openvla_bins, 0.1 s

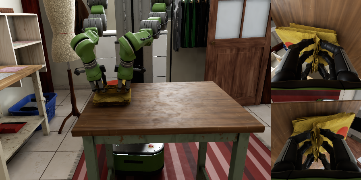R -164 -5 1022, 20 70 68, -1 -70 72, 2, tips 18 -8 144, 18 10 145, -18 8 145, -18 -8 144. L -61 -8 1020, -15 71 69, 1 70 -72, 2, tips 19 8 145, 18 -9 145, -18 -9 145, -18 9 145. Base. Camera 1182, -3 -94 -33

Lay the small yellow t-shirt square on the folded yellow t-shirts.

129 129 126 122 129 127 0 128 125 131 128 131 133 128 131 132 128 124 132 128 129 126 119 126 128 0 128 131 130 128 125 132 128 124 132 128 132 132 128 128 128
